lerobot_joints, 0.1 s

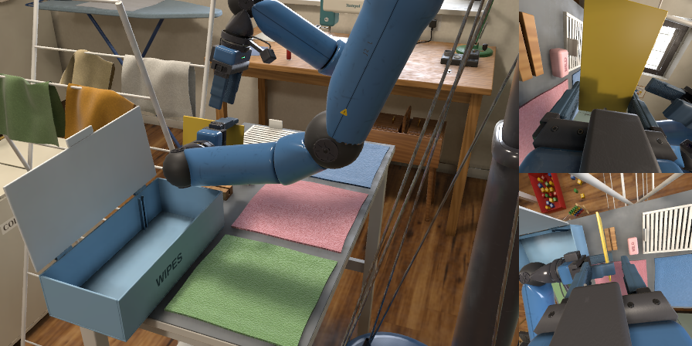R joints -22 16 109 5 -109 25, 513 -22 242, 21 17 -96, 0 -99 -17, 56. L joints -1 12 64 80 -87 -14, 493 -9 150, 1 -98 -18, -1 -18 98, 84. Torso joints 805. Base. Camera -4 1001 679, 34 -81 -48, -92 -38 -1
{"right_j1.pos": -22.1, "right_j2.pos": 15.6, "right_j3.pos": 108.7, "right_j4.pos": 4.6, "right_j5.pos": -109.3, "right_j6.pos": 25.1, "right_grip.pos": 60, "left_j1.pos": -0.6, "left_j2.pos": 12.0, "left_j3.pos": 63.9, "left_j4.pos": 80.5, "left_j5.pos": -86.6, "left_j6.pos": -14.0, "left_grip.pos": 89, "t1.pos": 805.1, "forward.pos": 0.0, "left.pos": 0.0, "turn_left.pos": 0.0}

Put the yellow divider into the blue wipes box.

{"right_j1.pos": -21.6, "right_j2.pos": 16.5, "right_j3.pos": 106.8, "right_j4.pos": 5.7, "right_j5.pos": -109.6, "right_j6.pos": 25.2, "right_grip.pos": 23, "left_j1.pos": -0.6, "left_j2.pos": 12.1, "left_j3.pos": 63.8, "left_j4.pos": 80.5, "left_j5.pos": -86.6, "left_j6.pos": -14.1, "left_grip.pos": 79, "t1.pos": 805.1, "forward.pos": 0.1, "left.pos": 0.2, "turn_left.pos": 0.0}
